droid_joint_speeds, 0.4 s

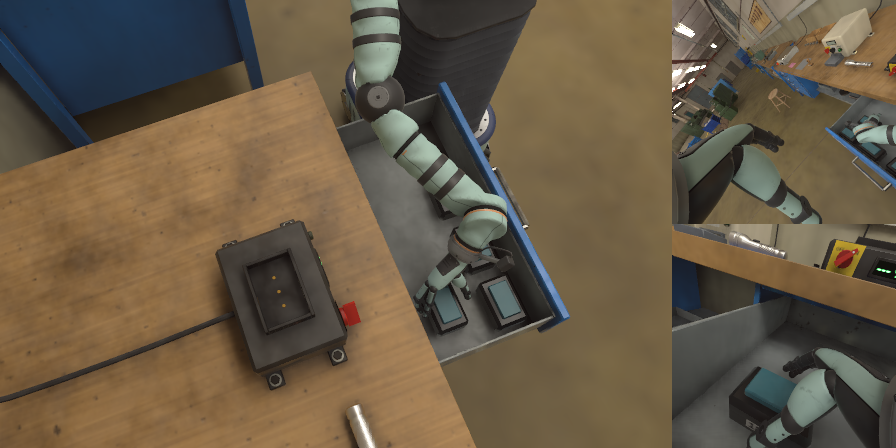R joints 68 35 -55 52 46 -93 166, 715 -324 721, 50 0 -87, -1 -100 0, 81, tips 13 -8 104, 18 86 105, 3 87 105. L joints 154 38 -82 73 144 -118 109, 464 -42 1267, 0 0 -100, -100 0 0, 81, tips 13 10 103, 18 -89 104, 3 -90 105. Torso joints 162. Camera 887 -605 1867, -33 11 -94, 36 93 -1

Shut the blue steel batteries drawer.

[0.10, 0.30, 0.18, 0.59, 0.46, -0.50, -0.34, 0.00, 0.000, 0.000, 0.000, 0.000, 0.000, 0.000, 0.000, 0.000, 0.000, -0.01, 0.00, 0.00, 0.01, -0.01, 0.01, 0.00, 0.00, 0.000, 0.000, 0.000, 0.000, 0.000, 0.000, 0.000, 0.000, 0.000, 0.002]
